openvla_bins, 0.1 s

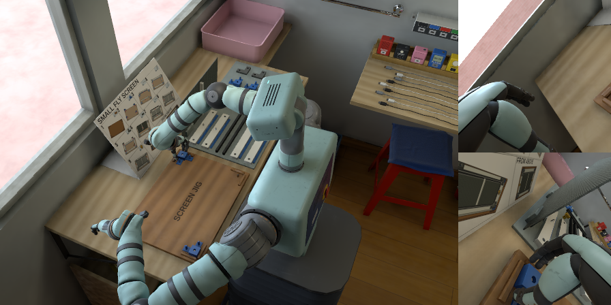R -199 2 1800, 9 69 71, 49 -66 58, 42, tips 13 12 105, 18 67 105, 3 67 105. L -386 274 1432, -9 62 78, 90 38 -20, 81, tips 13 10 103, 18 -89 104, 3 -90 105. Base. Camera 1384, 0 -66 -75

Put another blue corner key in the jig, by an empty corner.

128 124 124 128 128 128 134 128 128 128 128 128 128 128 128 128 128 128 128 128 128 128 255 128 128 128 128 128 128 128 128 128 128 128 128
